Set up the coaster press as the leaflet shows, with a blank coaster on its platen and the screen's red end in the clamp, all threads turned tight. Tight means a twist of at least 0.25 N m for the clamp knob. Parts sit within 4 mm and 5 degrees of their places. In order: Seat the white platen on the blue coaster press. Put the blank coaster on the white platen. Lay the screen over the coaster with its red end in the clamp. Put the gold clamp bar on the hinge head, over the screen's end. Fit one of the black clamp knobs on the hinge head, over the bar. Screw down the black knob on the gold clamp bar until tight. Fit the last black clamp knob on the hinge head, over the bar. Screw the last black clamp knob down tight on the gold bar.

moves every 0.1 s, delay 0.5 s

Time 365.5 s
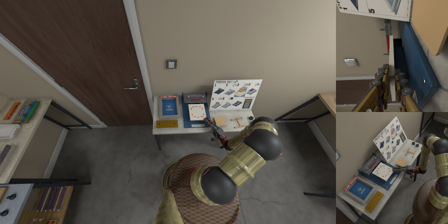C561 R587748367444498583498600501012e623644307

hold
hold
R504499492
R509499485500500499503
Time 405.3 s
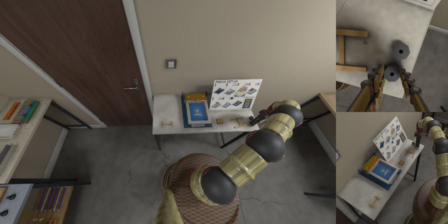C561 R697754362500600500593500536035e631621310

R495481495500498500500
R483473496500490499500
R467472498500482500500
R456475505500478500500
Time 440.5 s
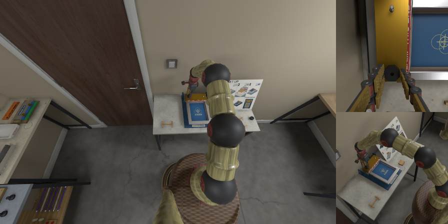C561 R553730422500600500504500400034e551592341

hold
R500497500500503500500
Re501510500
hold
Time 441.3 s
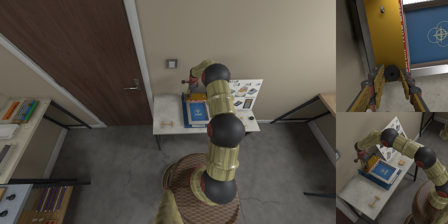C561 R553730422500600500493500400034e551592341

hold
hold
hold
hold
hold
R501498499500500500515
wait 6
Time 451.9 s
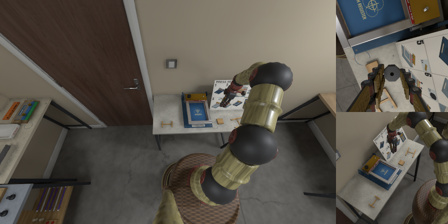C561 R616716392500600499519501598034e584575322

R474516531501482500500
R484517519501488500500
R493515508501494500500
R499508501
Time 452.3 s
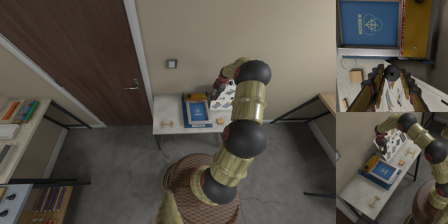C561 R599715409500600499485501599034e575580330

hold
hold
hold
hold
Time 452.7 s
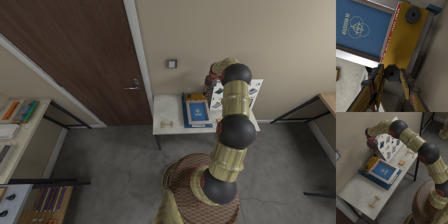C561 R588722422500600499460501592034e570590338

hold
R500499499
R501499499
hold
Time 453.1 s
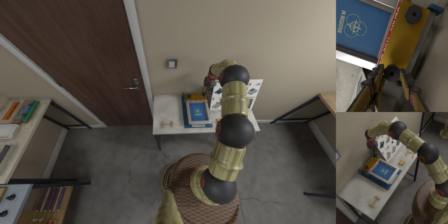C561 R587725423500600500459500591034e569592339

hold
hold
R500499499
R500501499501500500500
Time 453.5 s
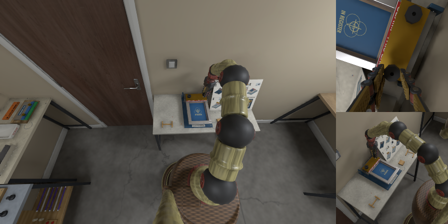C561 R587725423500600500459500591034e570593339

R500503499
R500503499
R500503499
R500503499
R500503499
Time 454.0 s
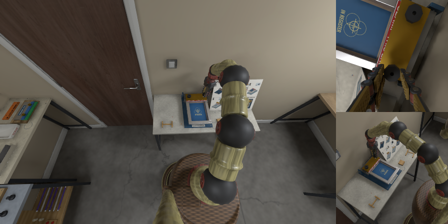C561 R588725423500600500459500591034e570593339

R500503499
R500503499
R500503498
R500501499
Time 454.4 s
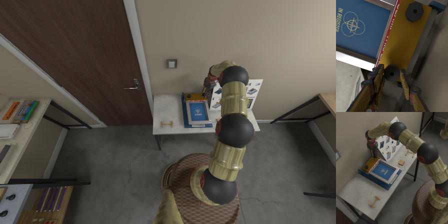C561 R588727423500600500459500591034e570594340

R500498499
hold
hold
hold
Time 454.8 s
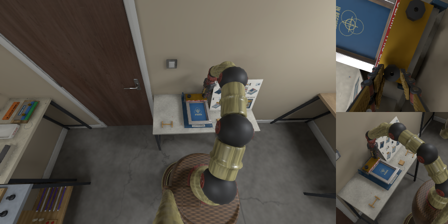C561 R588730423500600500459500591034e570596340

hold
hold
R500498499500514500500
R500498499500529500500
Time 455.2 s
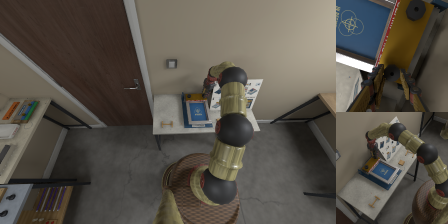C561 R588730424500600500459500591034e570596341

R499499499500543501500
R499499499500553501500
R498499499500558501500
R498499500500559501500
R498499500500559501500
R498499501500559501500
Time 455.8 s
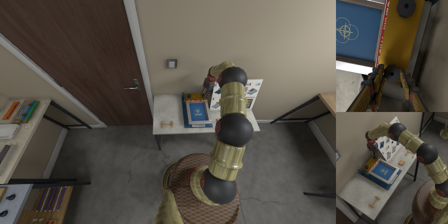C561 R588730423500600500479500598034e570596341

R498499502500559501500
R499499502500559501500
R499499503500559501500
R499499503501559501500
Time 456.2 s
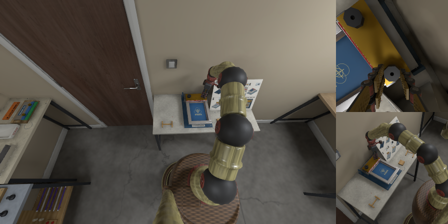C561 R587730424501600500558500581034e570596341

R500499503501559501500
R500499503501559501500
R501499503501559501500
R502499503501559501500
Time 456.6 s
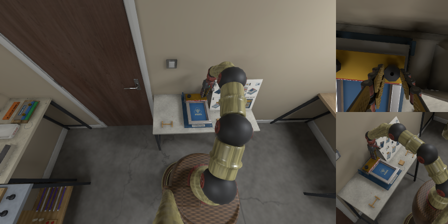C561 R587730424501600499600499507034e570596342

R502499503501559500500
R502499503501559500500
R503499502501559500500
R503499502501559500500
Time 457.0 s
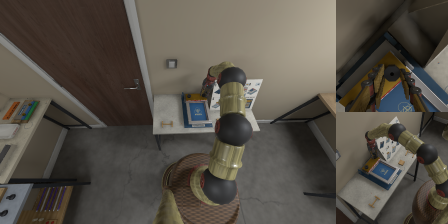C561 R587730424500600499568499427034e570597343

R503499501501559500500
R503499500500557500500
R503499500500549500500
R503499500500539500513
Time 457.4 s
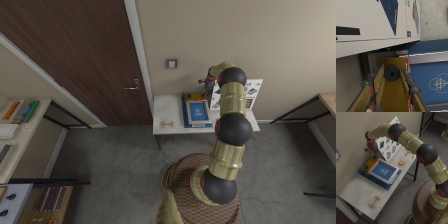C561 R587730425499600499487499401034e571597343

R503499499500528500500
R502499499500517500500
R502499499500496500500
R501498499500476500500
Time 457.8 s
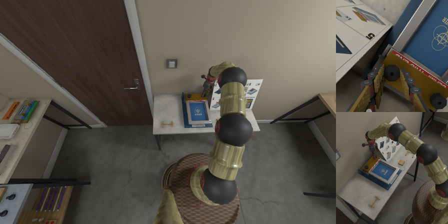C561 R588730424499600500416499446034e571597342

R500497498501460500500
R499497498501450500500
R499498498500446500500
R499498500500445500500
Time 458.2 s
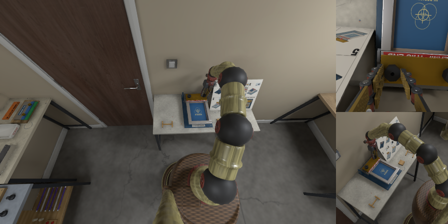C561 R588730424500600500401500488040e571596341

R499498500501445500500
R499498499501445499500
R499498498500445499500
R499498498500446500500
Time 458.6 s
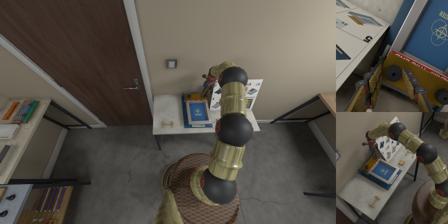C561 R588730424499600500421500439047e570596341

R500498498500446500500
R500498498501445500500
R500498499501445500500
R500498498500446499500
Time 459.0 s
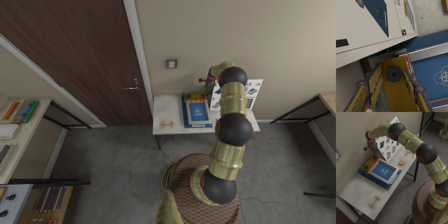C561 R587730424499600500492500400047e570596341

R500498498500446499500
R499498499501445500500
R500498499501445500500
R500498498500445500500
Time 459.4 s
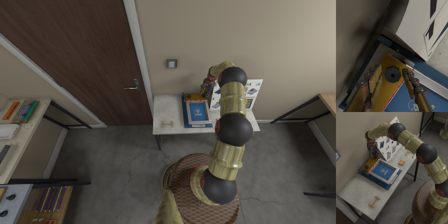C561 R587730424499600500567500426047e570596341

R500498498500446499500
R500499499501446499500
R500498499501445500500
R500498498500445500500
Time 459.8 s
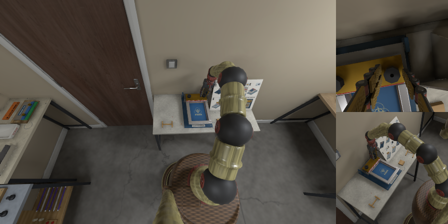C561 R587730424500600500600500499047e570596341

R500498499500446500500
R500498499500446499500
R500498499501445499500
R500498499501446500500
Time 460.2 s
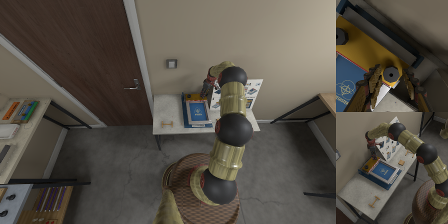C561 R587730424500600500569500573047e570596341

R500498498500454500500
R500498499500463500481
R499498499500472500500
R500498499501481500500
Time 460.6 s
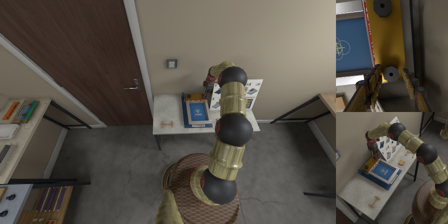C561 R588730424500600500494500600047e570596341

R500498498501491500500
R500498498500497500500
hold
hold
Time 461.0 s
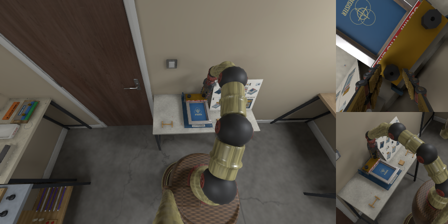C561 R588730424500600500431500572047e570596341

hold
hold
R499498499500514500500
R499498499500529500490
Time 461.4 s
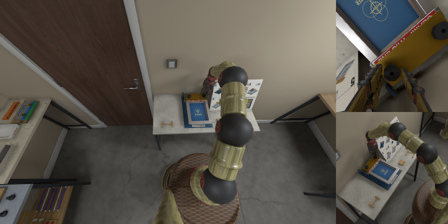C561 R588730424500600501419499559040e570595341

R499498499500542500500
R499498499500550501500
R499499500500554501500
R499499500500555501500
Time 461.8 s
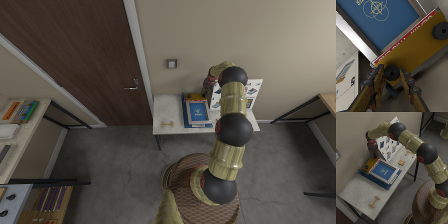C561 R588730424500600500419500559035e570596341

R499499500500556501500
R499499501500556501500
R499499501500555501500
R499499502500555501500
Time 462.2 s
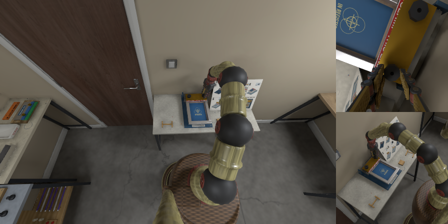C561 R588730424500600501464500593034e570595341

R499499502500556501500
R500499502500556501500
R500499502500555501500
R500498503501555501500
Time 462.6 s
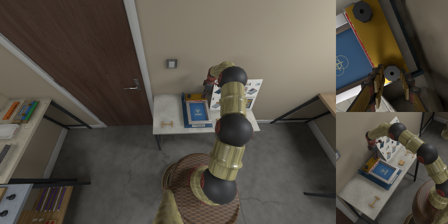C561 R588730424501600500544499590034e570596342

R501498503501556501500
R501498503501556501500
R501499502501555501500
R502499502501555500500
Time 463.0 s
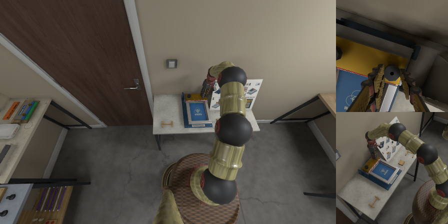C561 R588730424501600499596499529034e570596342

R502499502501555500500
R502499502501556500500
R502499501501556500500
R503499501501555500500
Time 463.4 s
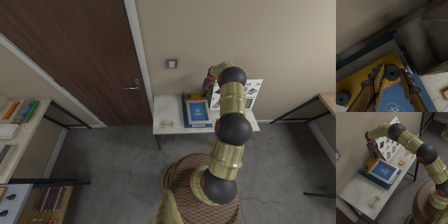C561 R587730424500600498586499449034e570597343

R503499501501555500500
R503498500501556500500
R502498500500556500500
R502498500500554500500
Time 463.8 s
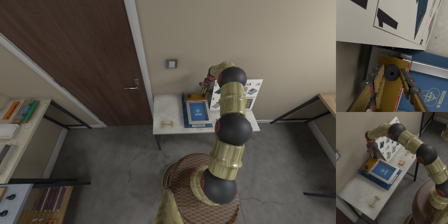C561 R587730424499600499522499402034e571597342

R502498499500547500500
R502498499500538500513
R501498499500528500500
R501498499500517500500
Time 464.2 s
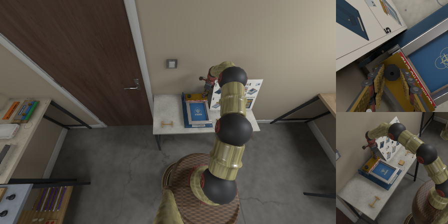C561 R587730424499600500443499418034e571596342

R501498499500497500500
R501498499500477500500
R501498498500460500500
R500498498500450500500
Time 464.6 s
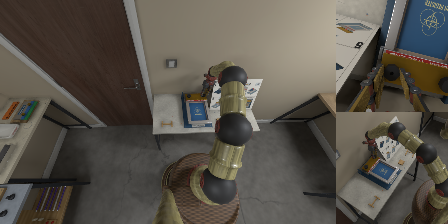C561 R587730424499600500404500473034e570596341

R500498498501446500500
R499498499501445500500
R500498499500445499500
R500498499500445499500
